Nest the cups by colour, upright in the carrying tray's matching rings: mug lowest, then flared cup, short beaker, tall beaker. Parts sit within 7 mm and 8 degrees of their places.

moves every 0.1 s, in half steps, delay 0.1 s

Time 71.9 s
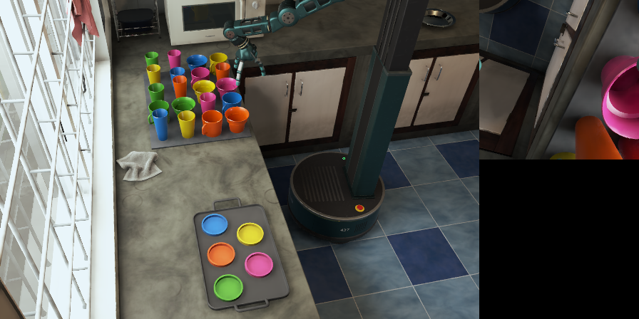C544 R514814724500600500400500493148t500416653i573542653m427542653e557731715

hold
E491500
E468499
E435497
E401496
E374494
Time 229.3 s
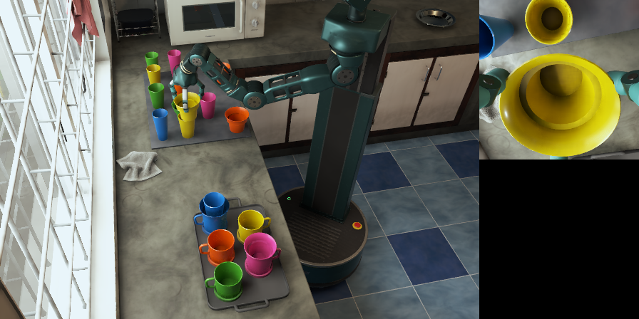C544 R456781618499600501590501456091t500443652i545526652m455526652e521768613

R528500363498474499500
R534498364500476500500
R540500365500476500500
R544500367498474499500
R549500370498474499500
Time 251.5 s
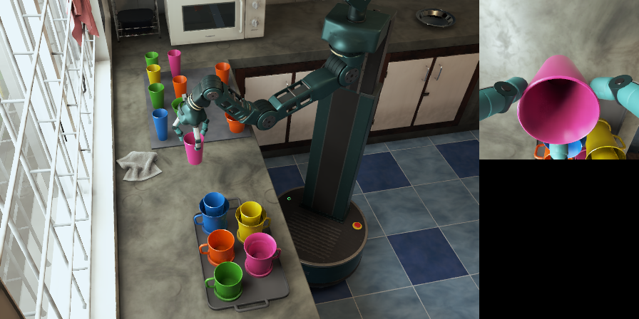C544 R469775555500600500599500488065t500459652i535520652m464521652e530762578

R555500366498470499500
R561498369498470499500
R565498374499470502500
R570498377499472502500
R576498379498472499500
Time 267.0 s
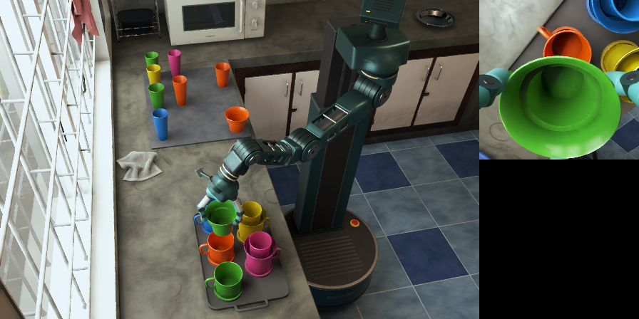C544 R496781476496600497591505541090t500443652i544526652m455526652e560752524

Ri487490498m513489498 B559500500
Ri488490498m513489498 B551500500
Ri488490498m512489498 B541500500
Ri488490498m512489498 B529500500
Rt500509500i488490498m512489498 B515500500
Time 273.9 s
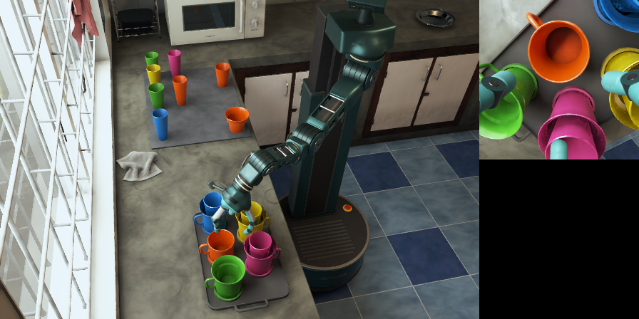C544 R502796489488599493584514552088t500448652i545526652m455526652e564761548

B424500499
B423500500
B424500500
B426500500
B428500499
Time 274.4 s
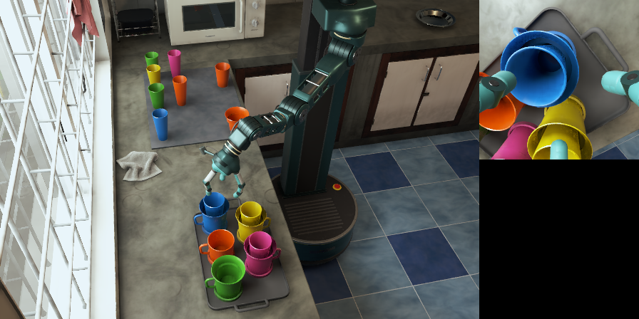C544 R493796528488599493584514552088t500448652i545526652m455526652e555761586

B430500499
B434500500
B438500500
B443500500
B449500499
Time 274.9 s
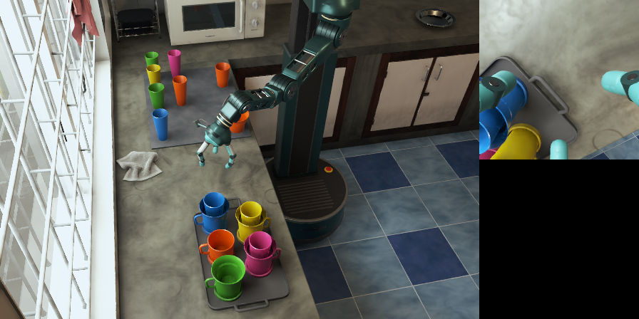C544 R485796561488599492584514552088t500448652i545526652m455526652e548761621

B454500500
B460500500
B467500500
B474500499
B481500500
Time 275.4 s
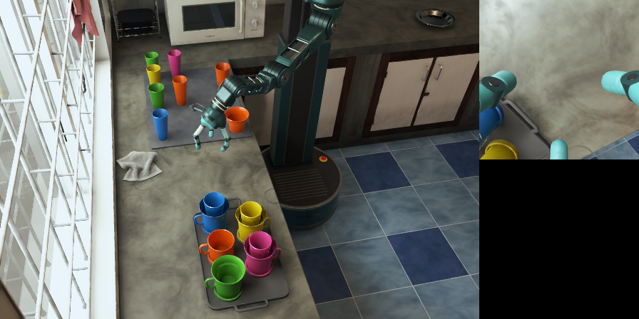C544 R480796584488599492584514552088t500448652i545526652m455526652e542761645

B488500500
B495500499
B500500493
B501500481
B500500467
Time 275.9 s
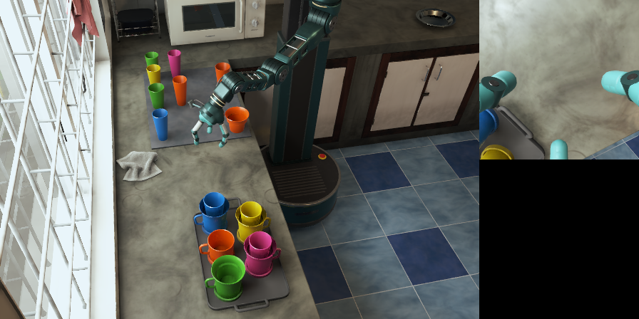C544 R477796588488599493585514550088t500448652i545526652m455526652e540761649

R497500503 B500500454
R494498507 B500500443
B500500434
B500500427
R500500500 B500500423
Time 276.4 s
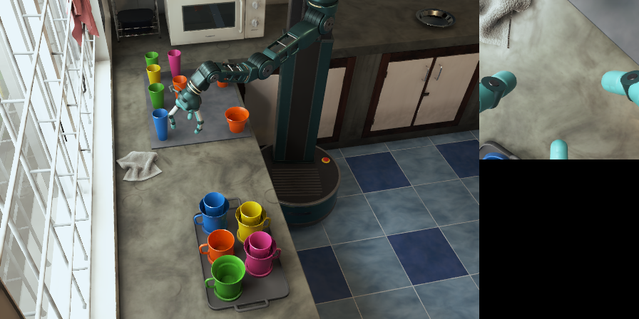C544 R449796615487599496594514531088t500448652i545526652m455526652e524760661

B500500420
B500500419
B500500420
B500500424
B500500431
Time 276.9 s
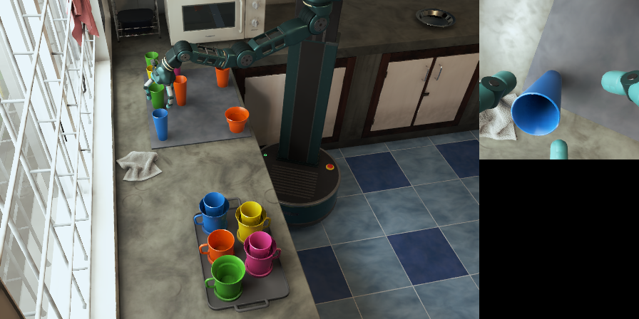C544 R422796659486599499599514504088t500448652i545526652m455526652e506760683

B500500439
R501500498 B500500450
B500500461
R502500497 B500500474
B500500486
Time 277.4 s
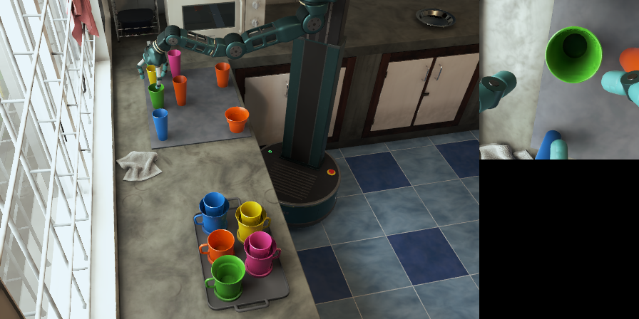C544 R412796687486599501598514488088t500448652i545526652m455526652e500760696

R501500494
hold
R501498498
hold
hold
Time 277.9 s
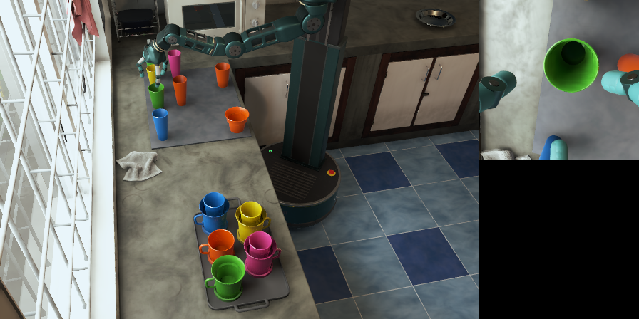C544 R412796689486599502598514486088t500448652i545526652m455526652e499761698

R500516513499500497500
R498534524500502496500
R498558529498502495500
R500570521
R500570512499500497500
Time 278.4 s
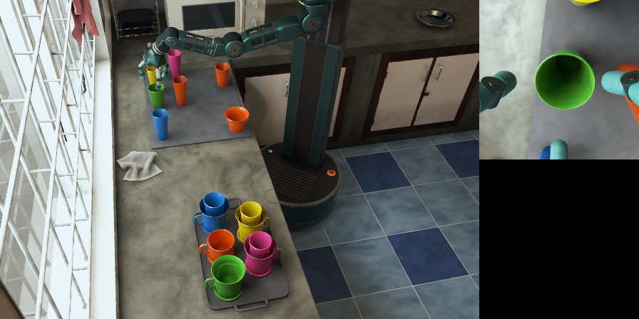C544 R412807694489599501598511485088t500448652i545526652m455526652e500763701

R501556503t500503500i498499500m502499500
R500536500t500508500i493496500m507496500
R502524501t500512500i490494500m510494500
R500510500t500512500i490494500m510494500
Rt500510500i490494500m510494500
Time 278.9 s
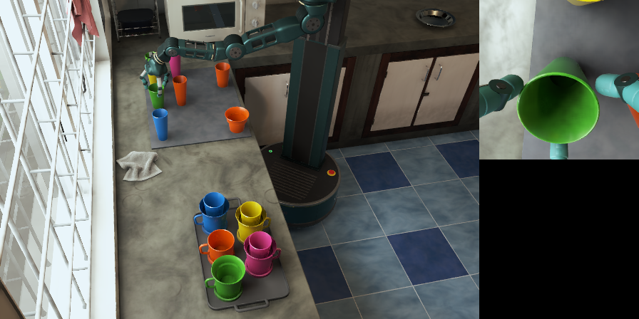C544 R412816694490599501598510485068t500458653i537521652m463522653e500765701

Rt500503499i496498499m504498499
Rt500506498i492495498m508495498
Rt500509497i488493496m512493496
hold
R500498500
R500488500
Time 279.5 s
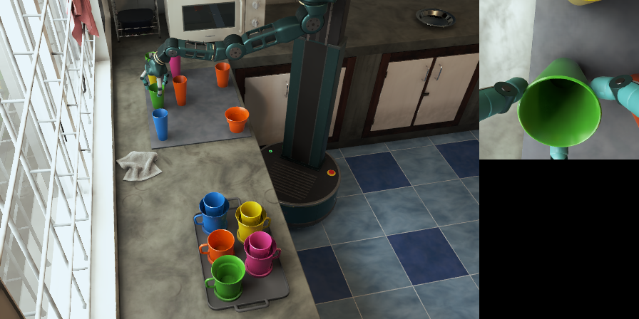C544 R412816694490599501598510486065t500460652i535520652m464521652e500765701

R500474500
R500450500
R502426501
R503398504500502500500
R503380511
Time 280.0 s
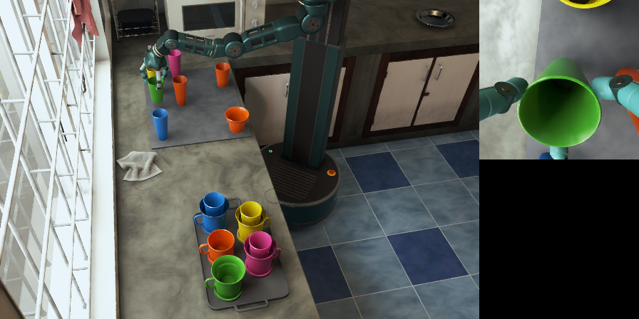C544 R412801694490599501598510485065t500460652i535520652m464521652e499761701

R506374535501508498500
R510384560499514497500
R516412584499518497500
R519446590499518497500
R517478573499516497500
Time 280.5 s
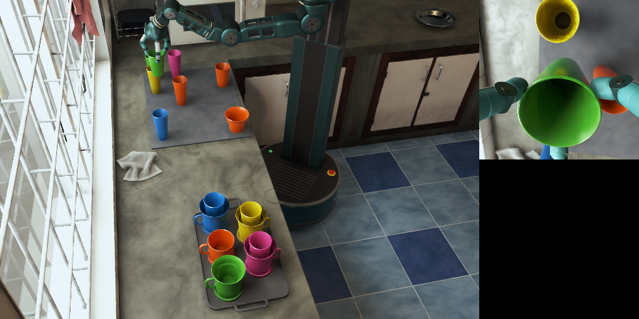C544 R415776710491600502596509474065t500460652i535520652m464521652e496750708

R510492544500512500500
R506502519
hold
R502502501501500498500
R500500500
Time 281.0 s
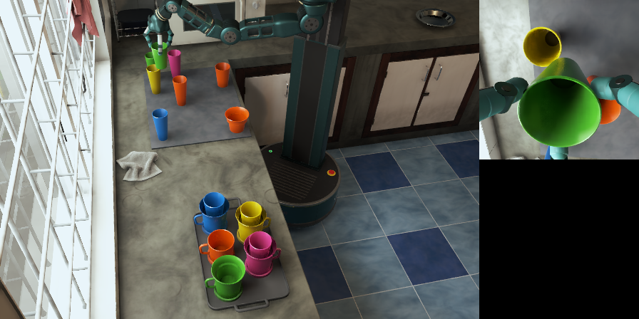C544 R416775716492600502595509469065t500460652i535520652m464521652e496752711

hold
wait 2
R501498498
B500500503
B500500511
B500500524
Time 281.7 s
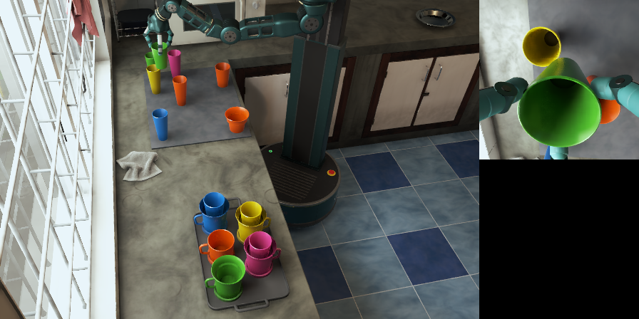C544 R416775715492600502595509469065t500460652i535520652m464521652e496751710

R502500497 B500500538
B500500550
R501500494500498500500 B500500559
B500500567
B500500574
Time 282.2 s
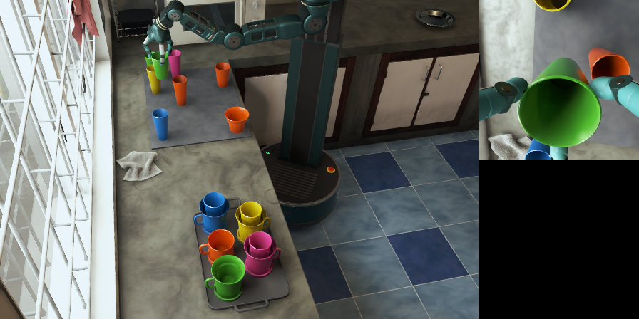C544 R421775687492600501599508486065t500460652i535520652m464521652e501751693

B500500579
B500500581
B500500581
B500500579
Ri490493497m510493497 B500500574
